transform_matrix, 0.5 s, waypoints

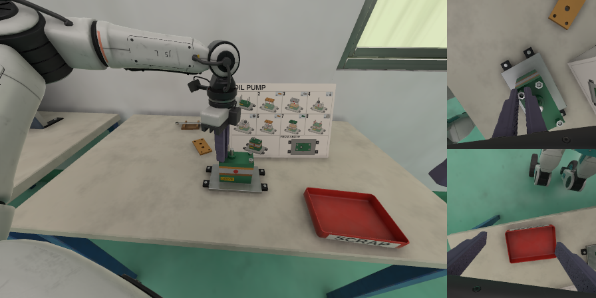R 400 -259 272, -1 1 -100, 0 100 1, 128. L 468 179 126, 0 0 -100, 100 -2 0, 12. Base. Head 24 38. Camera 149 35 429, 72 32 -62, 40 -92 0
right matrix: -1.000 0.000 -0.005 0.400 0.000 1.000 0.008 -0.259 0.005 0.008 -1.000 0.272; gripper: 0.128
left matrix: 0.019 1.000 -0.001 0.468 1.000 -0.019 0.003 0.179 0.003 -0.001 -1.000 0.126; gripper: 0.012
base: 0.000 0.000 0.000
head: 0.414 0.668

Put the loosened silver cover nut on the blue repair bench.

right matrix: -1.000 0.000 -0.004 0.400 0.000 1.000 0.008 -0.259 0.004 0.008 -1.000 0.273
left matrix: -0.355 0.935 0.000 0.468 0.935 0.355 0.004 0.179 0.004 0.001 -1.000 0.130; gripper: 0.000
head: 0.412 0.667
